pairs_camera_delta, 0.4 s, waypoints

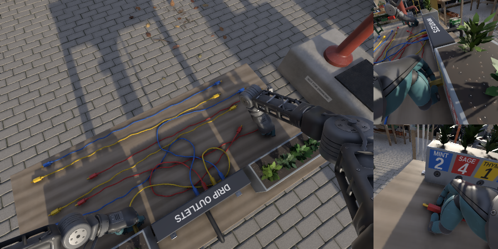R 380 14 862, 37 23 90, 36 86 -37, 14, tips 17 27 105, 17 68 107, 6 44 74, -10 40 66. L -188 381 668, 19 66 73, -83 51 -24, 0, tips 15 -36 105, 19 -59 108, 6 -45 63, -10 -43 56. Base. Camera 792, 0 -40 -92

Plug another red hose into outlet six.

R: position x=+0 y=+0 z=+1 rotation rx=+0.0 ry=-0.1 rz=+0.0 grip=-14 thumb thumb_x=+1 thumb_y=+14 thumb_z=-4 index index_x=+2 index_y=-14 index_z=-5 middle middle_x=+0 middle_y=+0 middle_z=-3 ring ring_x=+0 ring_y=+0 ring_z=-3 | L: position x=-2 y=-3 z=+0 rotation rx=+0.1 ry=-0.1 rz=-0.2 grip=-1 thumb thumb_x=+1 thumb_y=-7 thumb_z=-4 index index_x=+1 index_y=+8 index_z=-4 middle middle_x=+0 middle_y=+0 middle_z=+0 ring ring_x=+0 ring_y=+0 ring_z=+0 | base forward=+0 left=+0 turn_left=+0.0
